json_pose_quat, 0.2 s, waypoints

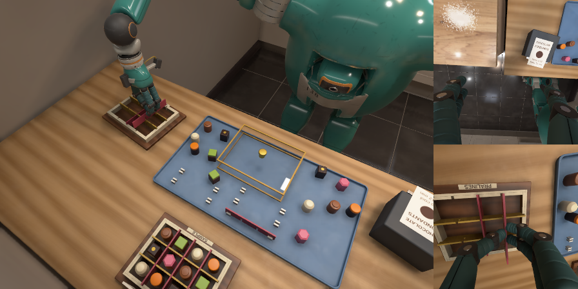R 457 -441 65, 6 14 -99, 12 98 14, 0, tips 0 -7 145, 12 7 146, -12 7 146. L 341 440 295, 0 0 -100, 0 -100 0, 126, tips 0 75 145, 12 -74 147, -12 -74 147. Base. Camera 816 25 614, -51 -32 -80, -52 85 -1
{"right": {"position": [0.457, -0.441, 0.065], "rotation": [0.024, 0.063, 0.995, 0.071], "gripper": 0.000, "thumb": [0.000, -0.007, 0.145], "index": [0.012, 0.007, 0.146], "middle": [-0.012, 0.007, 0.146]}, "left": {"position": [0.341, 0.440, 0.295], "rotation": [0.000, -1.000, 0.000, 0.000], "gripper": 0.126, "thumb": [0.000, 0.075, 0.145], "index": [0.012, -0.074, 0.147], "middle": [-0.012, -0.074, 0.147]}, "base": [0.000, 0.000, 0.000]}

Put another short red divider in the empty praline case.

{"right": {"position": [0.457, -0.441, 0.062], "rotation": [0.028, 0.063, 0.995, 0.071], "thumb": [0.000, 0.010, 0.135], "index": [0.012, -0.007, 0.139], "middle": [-0.012, -0.006, 0.140]}}
